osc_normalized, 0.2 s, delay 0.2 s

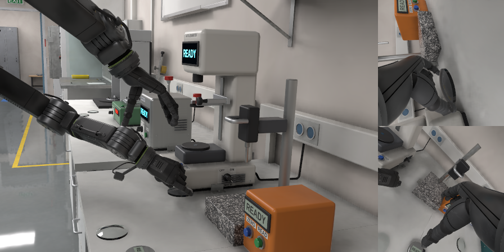R 508 -257 261, 0 0 -100, 100 0 0, 81, tips 13 -10 103, 18 89 104, 3 90 105, -11 90 102, -24 88 86. L 637 -77 33, 63 31 -71, -46 89 -2, 44, tips 11 -1 104, 13 -79 105, 5 -37 59, -8 -35 52, -18 -33 47. Camera 325 -1039 408, 32 93 -19, 95 -32 3

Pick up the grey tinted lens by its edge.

[0.000, 0.000, 0.000, 0.000, 0.000, 0.000, -1.00, 0.000, 0.000, 0.000, 0.000, 0.000, 0.000, 0.000, 0.000, 0.000, 0.000, 0.000, 0.000, 0.000, 0.000, 0.000, -0.034, 0.008, 0.158, 0.001, 0.000, -0.041, 0.29, 0.000, 0.000, 0.000, 0.000, 0.000, 0.000, 0.000, 0.000, 0.000, 0.000, 0.000, 0.000, 0.000, 0.000, 0.000]
